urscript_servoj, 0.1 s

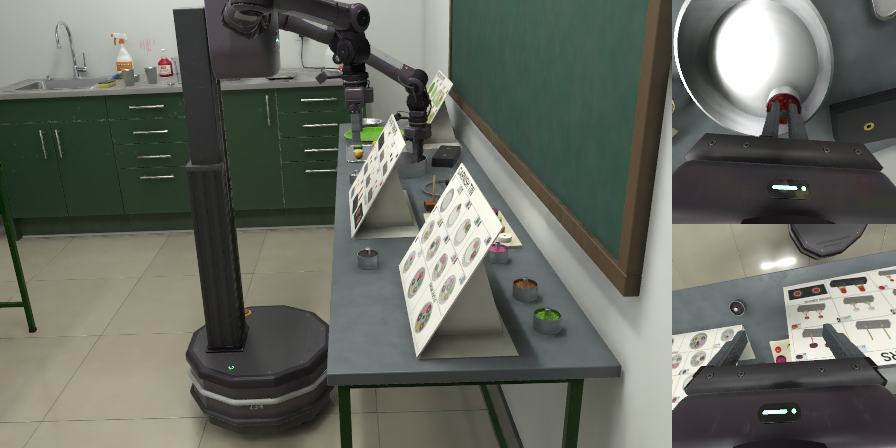R joints -31 105 22 127 -74 3 139, 358 -348 304, 2 -1 -100, 9 100 -1, 110. L joints 68 14 -119 24 -54 20 71, 597 290 52, 0 0 -100, 65 76 0, 12. Torso joints 861. Base. Camera 304 -2026 684, -1 94 -35, 100 -1 -4
servoj([-0.5387, 1.8343, 0.3753, 2.2081, -1.2856, 0.0568, 2.4303]) # right
rq_move(0) # right
servoj([1.1899, 0.2522, -2.0820, 0.4204, -0.9478, 0.3464, 1.2389]) # left
rq_move(228) # left
set_torso([0.861])
set_base([0.000, 0.000, 0.0000])

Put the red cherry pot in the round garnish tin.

servoj([-0.5416, 1.8365, 0.3762, 2.2072, -1.2827, 0.0572, 2.4310]) # right
servoj([1.1873, 0.2417, -2.1057, 0.4063, -0.9366, 0.3660, 1.2501]) # left
rq_move(195) # left
set_base([0.000, 0.000, -0.0001])
